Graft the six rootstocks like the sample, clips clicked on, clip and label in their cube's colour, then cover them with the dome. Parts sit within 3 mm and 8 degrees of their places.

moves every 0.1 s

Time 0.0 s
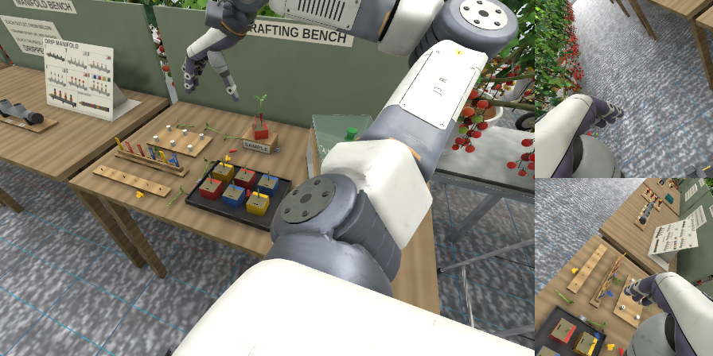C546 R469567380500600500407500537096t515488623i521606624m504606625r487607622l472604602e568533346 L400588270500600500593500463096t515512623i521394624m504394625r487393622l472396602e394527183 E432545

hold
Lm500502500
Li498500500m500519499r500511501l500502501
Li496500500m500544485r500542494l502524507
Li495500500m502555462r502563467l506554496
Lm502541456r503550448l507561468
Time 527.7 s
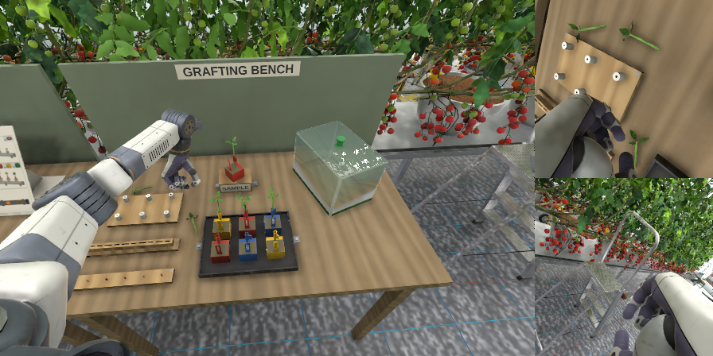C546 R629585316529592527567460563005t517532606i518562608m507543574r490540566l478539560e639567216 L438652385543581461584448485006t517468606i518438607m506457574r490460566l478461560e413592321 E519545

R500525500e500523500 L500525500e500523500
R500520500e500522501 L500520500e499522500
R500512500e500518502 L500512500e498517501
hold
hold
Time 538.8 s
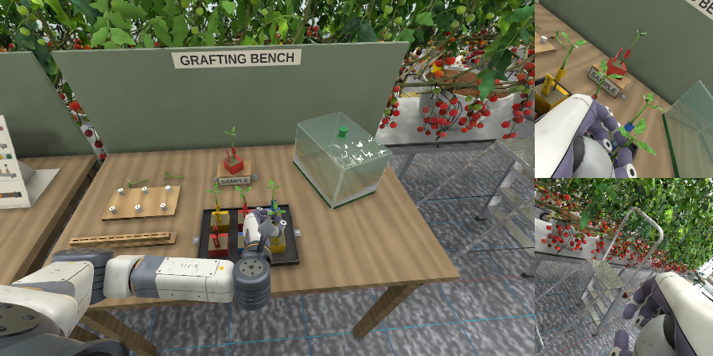C546 R628584316529592527567460563005t517532606i518562608m507543574r490540566l478539560e639567216 L507636346565540564572493431000t517463606i519447608m506457568r490459561l479460555e413618299 E519545

L500503500
hold
hold
hold
Lt500499500i500501500
Lt500501500i500499500
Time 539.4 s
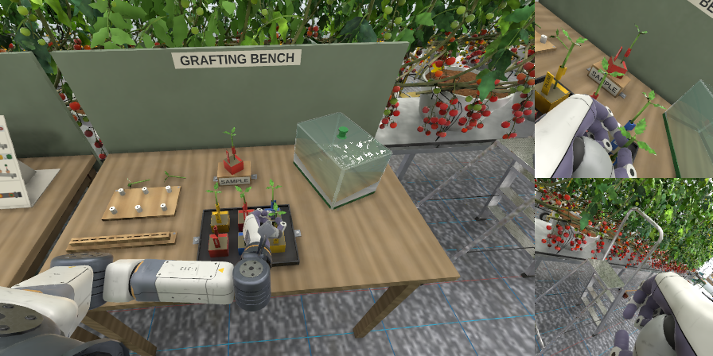C546 R628585316529592527567460563005t517532606i518562608m507543574r490540566l478539560e639567216 L507638346565540564572493431000t517463606i519447608m506457568r490459561l479460555e413619297 E519545

Lt500504500i500497500
Lt500506500i499495499
Lt500506501i499492500m500500502r500500502l500500502
Lt500502500m500501503r500501503
Lm500500505
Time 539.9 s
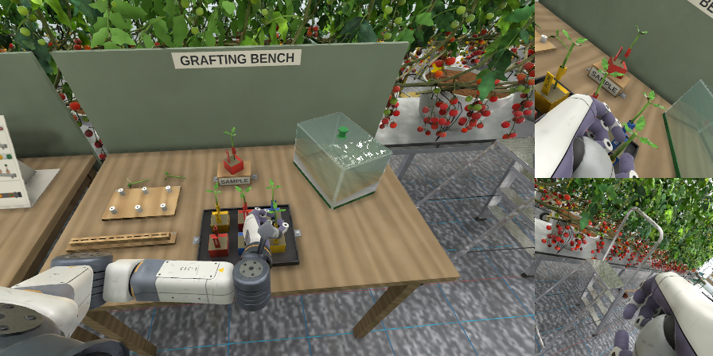C546 R629585316529592527567460563005t517532606i518562608m507543574r490540566l478539560e639567216 L507637346565540564572493431006t517469607i518438608m506457571r491460563l479460557e413619297 E519545

L498499498m500500502r500500502l500500502
L491496491t500499500m500500502r500500502e492505487
L482493482m500499502e482508473
L470487470l500501501e471508459
L461482466501500501500r500500501e464498460
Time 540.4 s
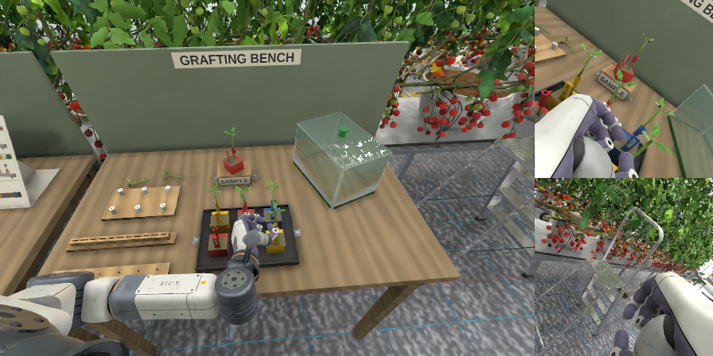C546 R628584316529592527567460563005t517532606i518562608m507543574r490540566l478539560e639567216 L500635340565540564572492431006t517468606i518438608m506456574r491460565l479460559e406621289 E519545

L459479476500500508500
L462476495500500515500
L469474520499500522500
L473473539498500525500e490471530
L473471552496500528500e493467537
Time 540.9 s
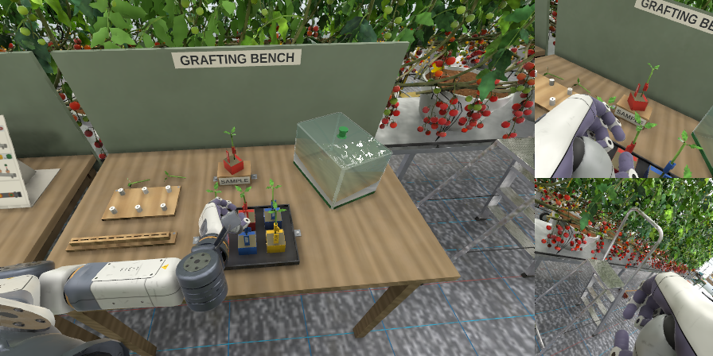C546 R629584316529592527567460563005t517532606i518562608m507543574r490540566l478539560e639567216 L482623343551559563571513431006t517468606i518438608m506456574r491460566l478461559e394612288 E519545

L471469557495500529500e495464536
L470469558493500529500e497465533
L469468558492500528500
L470470553490500526500
L471470547489500525500
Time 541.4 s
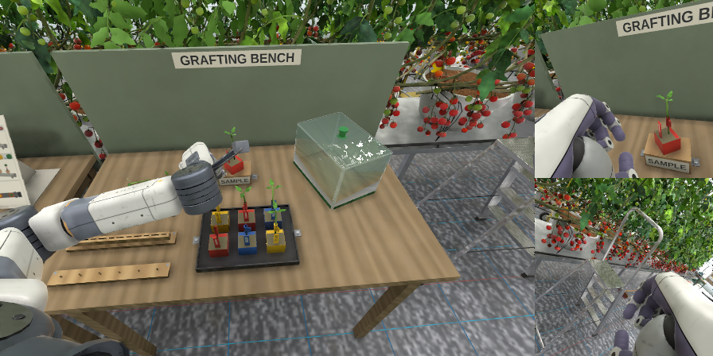C546 R629584316529592527567460563005t517532606i518562608m507543574r490540566l478539560e639567216 L467610367521581555561533428006t517468606i518438608m506456574r491460566l478461559e393596304 E519545

L474474535489501522500e502472520
L477478524489502519500e501473516
L483483515490502515500e502480512
L490489510492501511500e504488510
L495494506e504495506
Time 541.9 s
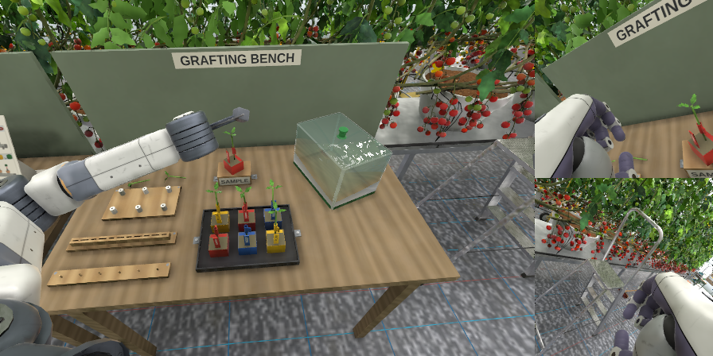C546 R629584316529592527567460563005t517532606i518562608m507543574r490540566l478539560e639567216 L457601379497592539549536420006t517468606i518438608m506456574r491460566l478461559e395585311 E519545

L498498504
L499500501500500501500
hold
hold
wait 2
R500505500e500505501 L500505500e500505500
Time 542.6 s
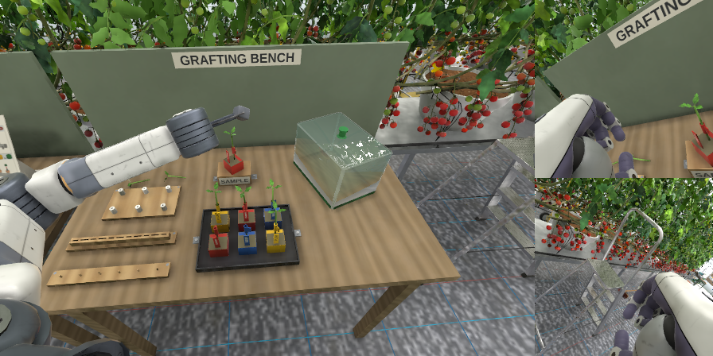C546 R628584316529592527567460563005t517532606i518562608m507543574r490540566l478539560e639567216 L456600379494592538548536420006t517468606i518438608m506456574r491460566l478461559e395585312 E519545

R500513500e500513501 L500513500e500513500
R500522500e500521500 L500522500e500522499
R500527500e500523500 L500527501e499524499
R500527500e500524500 L500527501e499525499
R500523500e500524501 L500523500e500524500
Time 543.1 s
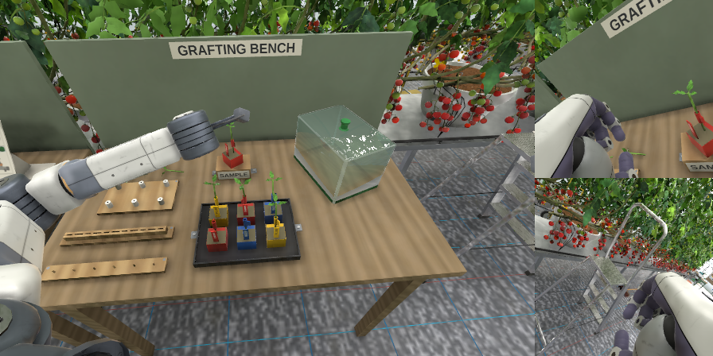C546 R628586316529592527567460563005t517532606i518562608m507543574r490540566l478539560e639568216 L456601379494592538548536420006t517468606i518438608m506456574r491460566l478461559e395586311 E519545

R500514500e500519502 L500514499e500518501
hold
L500500500
hold
hold
